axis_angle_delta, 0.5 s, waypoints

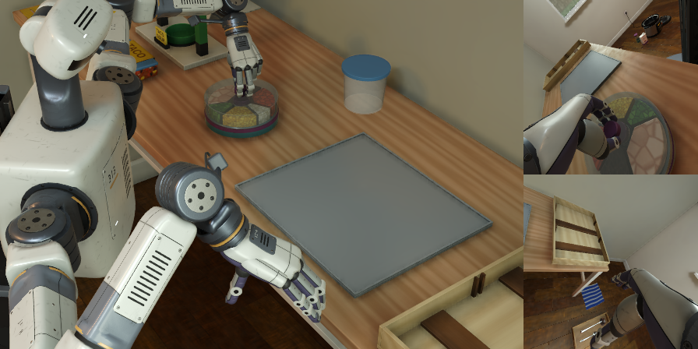R 437 -333 334, 0 0 -100, 100 0 0, 96, tips 15 -12 123, 21 106 124, 4 106 125, -13 107 122, -28 104 102. L 266 649 88, 1 0 -100, -43 90 0, 24, tips 14 -27 124, 24 -66 125, 3 -66 124, -10 -43 56, -22 -42 51. Base. Camera 507 -1153 1156, -8 80 -59, 100 10 -1

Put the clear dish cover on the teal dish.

right position: -0.2 -0.4 -0.4; rotation: -0.82 0.55 0.17 0.1
left position: 0.0 0.0 -2.8; rotation: -0.35 0.29 -0.89 0.8; gripper: 1.0; thumb: 0.7 -4.4 -2.2; index: -0.3 2.0 -0.8; middle: 0.2 2.1 -0.9; ring: 0.0 0.1 0.0; little: 0.1 0.0 0.0
base: 0.0 0.0 0.0
